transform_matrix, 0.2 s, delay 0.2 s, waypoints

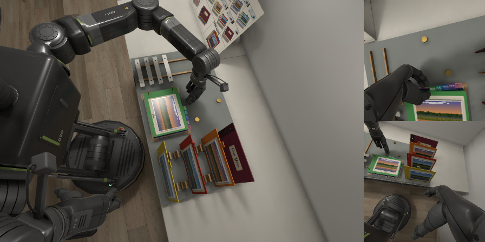R 251 -189 1104, -43 22 -88, 90 -1 -44, 96, tips 15 -12 123, 23 106 124, 6 106 125, -10 40 66, -22 39 60. L 493 187 867, -46 -51 -73, -46 -57 68, 13, tips 15 -33 125, 23 -61 125, 7 -61 125, -10 -40 66, -22 -39 60. Base. Camera 426 -155 1592, 6 33 -94, 99 8 9
right matrix: 0.109 0.898 -0.425 0.251 0.975 -0.014 0.220 -0.189 0.192 -0.439 -0.878 1.104; gripper: 0.096; thumb: 0.015 -0.012 0.123; index: 0.023 0.106 0.124; middle: 0.006 0.106 0.125; ring: -0.010 0.040 0.066; little: -0.022 0.039 0.060
left matrix: 0.760 -0.463 -0.456 0.493 -0.649 -0.565 -0.509 0.187 -0.022 0.683 -0.730 0.867; gripper: 0.013; thumb: 0.015 -0.033 0.125; index: 0.023 -0.061 0.125; middle: 0.007 -0.061 0.125; ring: -0.010 -0.040 0.066; little: -0.022 -0.039 0.060
base: 0.000 0.000 0.000

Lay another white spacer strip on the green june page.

right matrix: 0.105 0.900 -0.424 0.252 0.976 -0.012 0.217 -0.190 0.190 -0.437 -0.879 1.104; middle: 0.005 0.106 0.125; ring: -0.010 0.040 0.067; little: -0.021 0.038 0.060
left matrix: 0.562 -0.701 -0.439 0.487 -0.825 -0.432 -0.365 0.205 0.067 0.567 -0.821 0.878; thumb: 0.015 -0.034 0.125; index: 0.024 -0.061 0.126; middle: 0.007 -0.062 0.125; little: -0.021 -0.039 0.060
